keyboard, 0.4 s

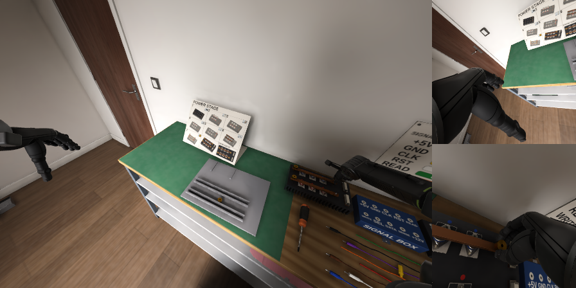R 578 583 415, -1 100 0, 77 1 64, 12, tips 10 27 104, 20 51 105, 4 53 105, -8 34 48, -18 34 43. L -377 260 242, 0 100 0, 13 0 -99, 81, tips 13 10 103, 18 -89 104, 3 -90 105, -11 -90 102, -24 -88 86. Base. Camera 664, 0 65 76, 100 0 0

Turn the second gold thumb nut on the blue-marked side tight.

R> r1 e43 x12 thumb 1 0 1 middle 1 1 1 ring 0 1 -1
